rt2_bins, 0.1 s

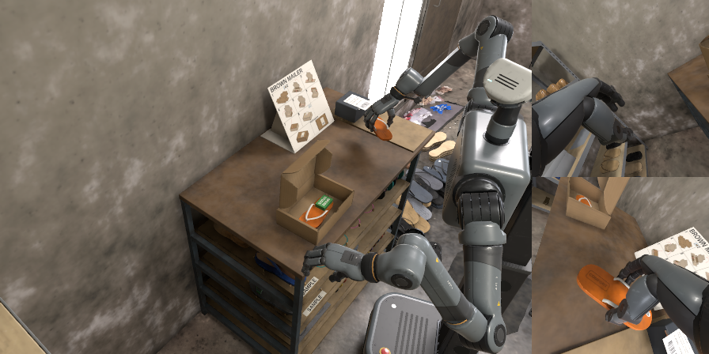R 388 -451 119, 0 0 -100, 82 58 -1, 61, tips 17 7 124, 27 84 125, 6 85 125, -16 85 121. L 397 481 334, 42 -4 -91, -90 8 -42, 46, tips 17 -16 124, 26 -78 125, 6 -78 125, -15 -78 121. Base. Camera 296 1144 1249, 26 -69 -68, -94 -35 0

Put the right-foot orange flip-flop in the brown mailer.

0 138 147 128 128 128 110 135 128 128 128 128 128 128 128 128 128 128 128 128 128 128 128 128 128 128 132 128 128 128 128 128 128 128 128 128 128 128 128 128 128 128
